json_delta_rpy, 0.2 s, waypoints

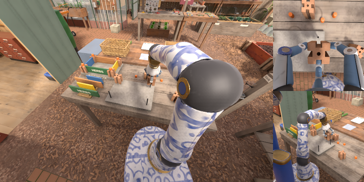R 520 -6 186, 33 -10 -94, -70 -69 -17, 52, tips 0 -38 146, 33 21 146, -22 13 145. Base. Camera 17 146 642, 64 -5 -77, -7 -100 0

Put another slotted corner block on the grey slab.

{"arm": {"position": {"x": 18.7, "y": -4.3, "z": -1.2}, "grip": 0.26, "thumb": {"thumb_x": 1.0, "thumb_y": 22.1, "thumb_z": -7.8}, "index": {"index_x": -22.1, "index_y": -27.7, "index_z": -13.0}, "middle": {"middle_x": 2.1, "middle_y": -1.0, "middle_z": -0.2}}, "base": {"forward": 0.0, "left": -0.5, "turn_left": 0.0}}
